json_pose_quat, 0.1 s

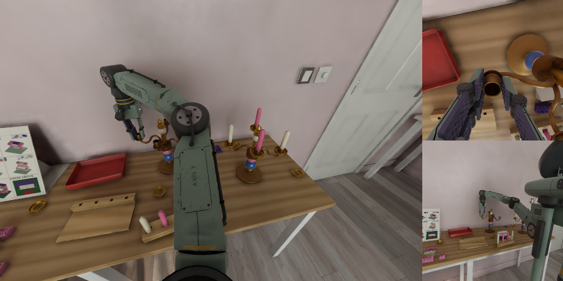R 828 185 206, 0 -1 -100, -18 -98 0, 24. Base. Camera 241 -19 561, 78 -18 -59, -22 -98 0
{"arm": {"position": [0.828, 0.185, 0.206], "rotation": [0.003, 0.996, -0.089, 0.002], "gripper": 0.024}, "base": [0.000, 0.000, 0.000]}

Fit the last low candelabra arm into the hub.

{"arm": {"position": [0.828, 0.184, 0.197], "gripper": 0.015}}
